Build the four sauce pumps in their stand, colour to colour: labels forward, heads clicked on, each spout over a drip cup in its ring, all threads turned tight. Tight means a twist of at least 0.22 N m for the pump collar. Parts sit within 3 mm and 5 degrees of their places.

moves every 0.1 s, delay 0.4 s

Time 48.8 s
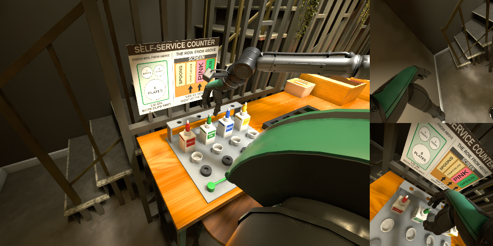C536 R520578379497600502460497591040t515519624i524574626m506574625r490540566l479539559e597520302 L373498220501600500571500430096t515512623i521394624m504394625r487393622l472396602e416502142 E455536

B471490487
B464488483
B457486480
B451484478
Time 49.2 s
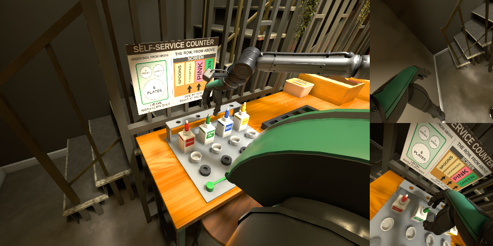C536 R521578379498600501459498591040t515519624i524574626m506574625r490540566l479539559e601520301 L373499219501600500571499430096t515512623i521394624m504394625r487393622l472396602e419502141 E455536

B447483476
B445483474
R501499499 B444482473
B444482474
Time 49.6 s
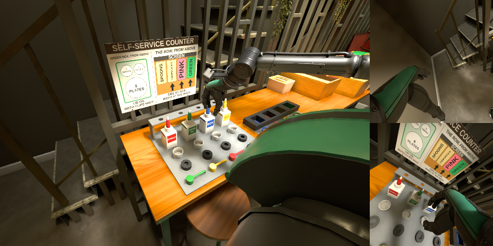C536 R521578379498600501460498591040t515519624i524574626m506574625r490540566l479539559e597520302 L373498220501600500571500430096t515512623i521394624m504394625r487393622l472396602e416502142 E455536

B445482475
B449484476
B454485478
B460487481
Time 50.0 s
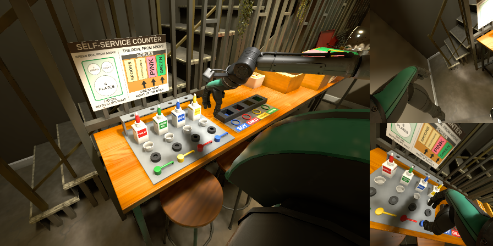C536 R521578379498600501460498591040t515519624i524574626m506574625r490540566l479539559e597520302 L373498220501600500571500430096t515512623i521394624m504394625r487393622l472396602e416502142 E455536

B466489485
B475491488
B484494492
B492497496
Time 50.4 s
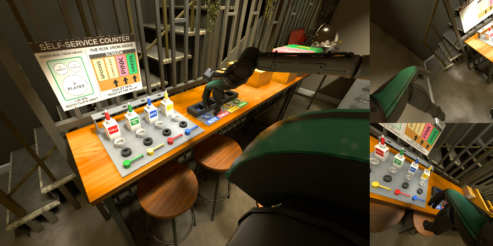C536 R520578379497600502460497591040t515519624i524574626m506574625r490540566l479539559e596520303 L373498220500600500571500430096t515512623i521394624m504394625r487393622l472396602e415502142 E455536

B498496503
B502489511
B504479521
L504498504 B505469530
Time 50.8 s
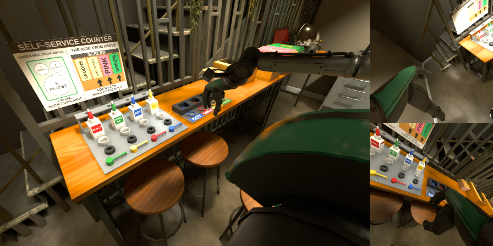C536 R520577379497600502460497591040t515519624i524574626m506574625r490540566l479539559e596520303 L373498220500600500571500430096t515512623i521394624m504394625r487393622l472396602e415502143 E455536

B506461537
B508454543
B509450548
B510448551
